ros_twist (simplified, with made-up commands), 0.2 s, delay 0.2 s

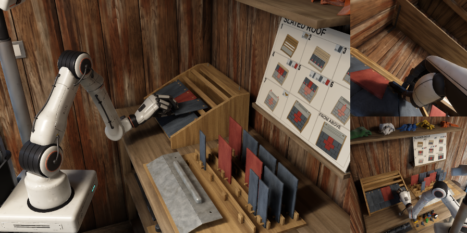R 482 530 138, 85 39 -35, 30 17 94, 3, tips 21 50 177, 33 74 177, 9 74 176, -14 61 80, -31 60 72. Base. Camera 647 -1070 928, -9 88 -46, 100 8 -4

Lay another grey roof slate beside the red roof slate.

twist: {linear: {x: -0.029, y: -0.015, z: -0.052}, angular: {x: 0.01, y: 0.02, z: -0.02}}
gripper: {position: 0.006}
thumb: {thumb_x: -0.003, thumb_y: -0.011, thumb_z: 0.002}
index: {index_x: 0.001, index_y: 0.011, index_z: 0.000}
middle: {middle_x: -0.001, middle_y: 0.005, middle_z: 0.000}
ring: {ring_x: 0.000, ring_y: 0.000, ring_z: 0.000}
little: {little_x: 0.000, little_y: 0.000, little_z: 0.000}
cmd_vel: {linear: {x: 0.000, y: 0.000}, angular: {z: 0.00}}
